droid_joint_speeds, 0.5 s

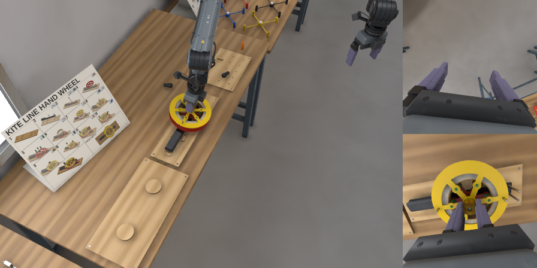R joints 30 50 -67 31 -51 -5 19, 297 -641 907, -14 -11 -98, -71 70 2, 27. L joints 16 -10 -31 84 0 -103 32, 462 -18 1118, 0 0 -100, 0 100 0, 94. Torso joints 743. Base. Camera 1260 -938 2097, -55 20 -81, 34 94 0

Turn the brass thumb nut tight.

[0.07, -0.12, -0.05, -0.19, 0.00, -0.01, -0.06, 1.00, 0.00, 0.00, 0.00, 0.00, 0.00, 0.00, 0.00, 0.00, 0.000, 0.000, 0.000, 0.000]
